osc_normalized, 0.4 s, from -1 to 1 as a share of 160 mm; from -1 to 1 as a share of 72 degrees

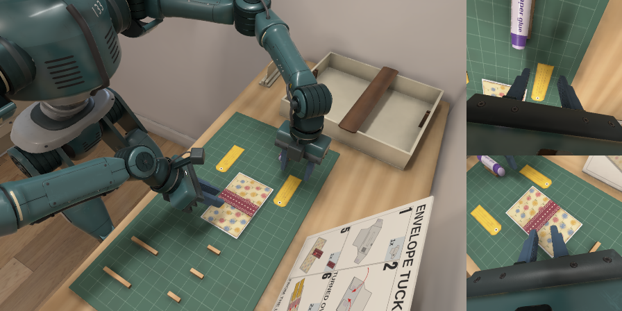R 469 -35 64, 47 50 -73, 77 -63 6, 24. L 584 141 50, -1 0 -100, 100 -1 -1, 50. Base. Camera 727 -378 665, -36 57 -74, 85 53 0

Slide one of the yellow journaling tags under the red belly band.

[-0.070, -0.085, -0.063, 0.069, -0.030, -0.057, 1.00, 0.001, -0.005, -0.001, 0.003, -0.004, 0.001, 0.08, 0.000, 0.000, 0.000]
